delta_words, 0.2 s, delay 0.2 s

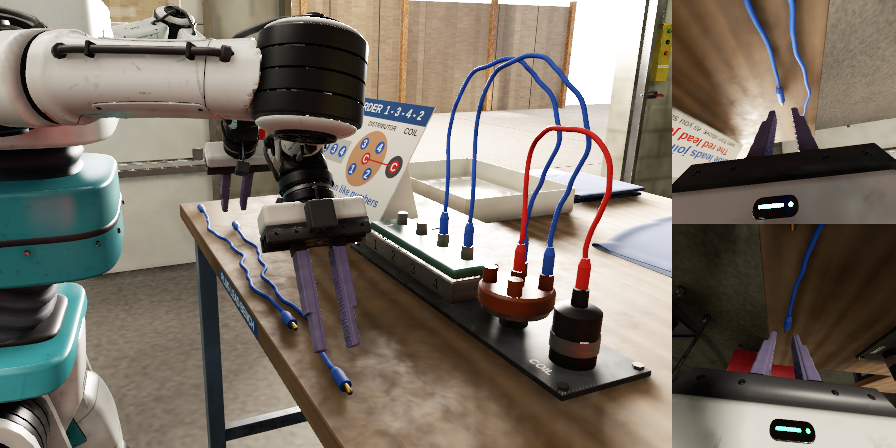R 1 323 618, 19 82 -54, 94 -1 33, 28. L -219 323 1236, -20 82 54, -94 0 -34, 28. Base. Camera 380, 0 28 96, 100 0 0

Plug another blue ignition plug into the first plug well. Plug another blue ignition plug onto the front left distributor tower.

R right 5 down 40 near 2 ccw 1 L right 3 down 41 near 6 tipaway 0 B500500500
